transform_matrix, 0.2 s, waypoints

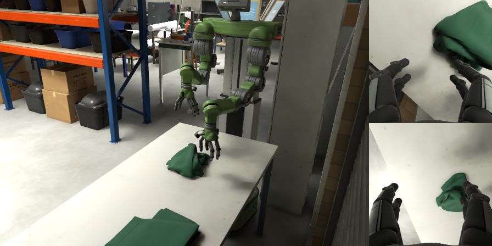R 375 -101 1016, 0 0 -100, 0 100 0, 126, tips 18 -74 147, 18 74 147, -18 74 147, -18 -74 147. L 561 204 908, 0 0 -100, -42 -91 0, 90, tips 18 55 147, 18 -52 147, -18 -52 147, -18 52 147. Base. Camera 1730 977 1702, -71 -57 -41, -63 78 1
right matrix: -1.000 0.000 -0.001 0.375 0.000 1.000 0.000 -0.101 0.001 0.000 -1.000 1.016; gripper: 0.126; thumb: 0.018 -0.074 0.147; index: 0.018 0.074 0.147; middle: -0.018 0.074 0.147; ring: -0.018 -0.074 0.147
left matrix: 0.907 -0.422 0.001 0.561 -0.422 -0.907 0.002 0.204 0.000 -0.002 -1.000 0.908; gripper: 0.090; thumb: 0.018 0.055 0.147; index: 0.018 -0.052 0.147; middle: -0.018 -0.052 0.147; ring: -0.018 0.052 0.147
base: 0.000 0.000 0.000

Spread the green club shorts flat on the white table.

left matrix: 0.834 -0.551 0.000 0.563 -0.551 -0.834 0.002 0.200 -0.001 -0.002 -1.000 0.905; gripper: 0.091; thumb: 0.018 0.054 0.146; index: 0.018 -0.052 0.146; middle: -0.018 -0.052 0.146; ring: -0.018 0.052 0.146
